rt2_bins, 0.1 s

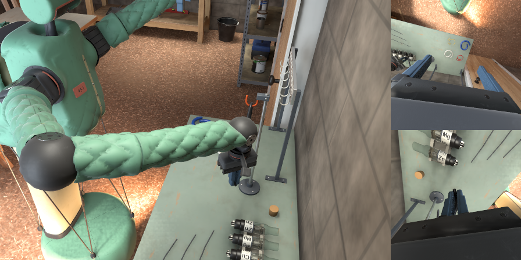R 797 -284 194, 0 5 -100, -84 -54 -3, 8. L 529 122 615, 0 0 -100, 0 100 0, 110. Camera 807 -1050 973, -15 78 -61, 98 21 3

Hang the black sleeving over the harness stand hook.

0 128 139 120 136 128 128 255 128 128 128 128 128 128 0
